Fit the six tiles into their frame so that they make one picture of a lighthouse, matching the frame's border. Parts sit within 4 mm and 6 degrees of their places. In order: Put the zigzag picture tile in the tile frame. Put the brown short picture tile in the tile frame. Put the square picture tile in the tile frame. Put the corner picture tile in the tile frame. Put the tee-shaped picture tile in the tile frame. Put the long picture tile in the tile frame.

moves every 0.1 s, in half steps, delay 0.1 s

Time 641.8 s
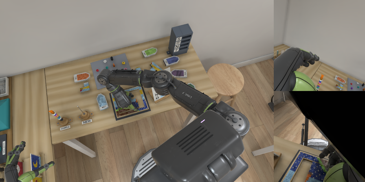C564 R488749351547587513528499404047t515504624i515589626m506544574r490540566l478539559e524690349 L412667271532554578585521451096t515512623i521394624m504394625r487393622l472396602e433719199

R497472498e492476497
R501486498
R503496500
hold
hold
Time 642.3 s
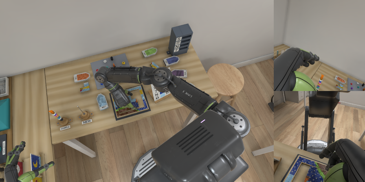C564 R487744351547587513528499404047t515504624i515589626m506544574r490540566l479539559e523685349 L412667271532554578585521451096t515512623i521394624m504394625r487393622l472396602e433718199

hold
hold
R507496497
hold
hold
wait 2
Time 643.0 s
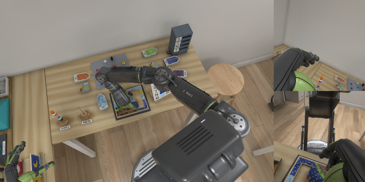C564 R488743351547587513528499404047t515504624i515589626m506544574r490540566l479539559e523684350 L412667271532554578585521451096t515512623i521394624m504394625r487393622l472396602e433718199

Li499500500m500505500r500501500
Li497500500m500529496r500518501l500505503
Li495500500m501553477r501547490l503533506
Li495500500m502553460r502563461l507560489
Lm502532455r502545449l507558460
Lr501518457l502531454
